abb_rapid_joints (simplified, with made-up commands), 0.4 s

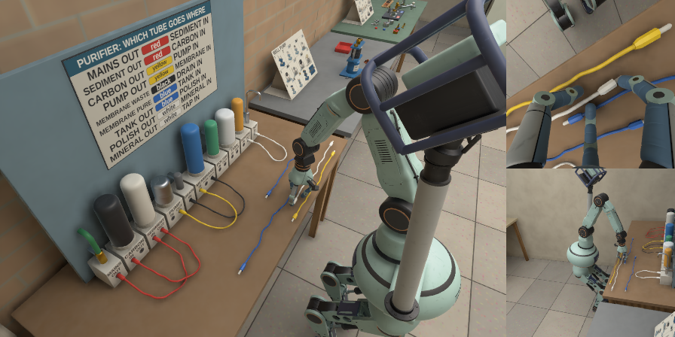R joints 15 16 129 11 26 -55, 332 -84 818, 0 4 -100, 86 51 2, 48, tips 0 -21 147, 46 27 146, -18 10 146. Torso joints 204. Base. Camera 48 754 1766, 37 -63 -68, -86 -51 0
MoveAbsJ [14.6,16.3,128.6,11.1,26.1,-54.9], v10, fine, tool0;
g_MoveTo 47.6;
Set_thumb [0.0,-20.8,146.8];
Set_index [46.5,26.7,146.3];
Set_middle [-18.3,10.4,146.4];
Set_torso [203.6];
Set_base [0.0,0.0,0.0];

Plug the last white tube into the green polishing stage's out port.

MoveAbsJ [14.5,16.6,128.7,10.9,25.4,-54.5], v10, fine, tool0;
g_MoveTo 43.6;
Set_thumb [0.0,-18.3,146.8];
Set_index [43.5,25.5,147.3];
Set_middle [-15.8,8.9,146.4];
Set_base [0.1,0.0,0.0];
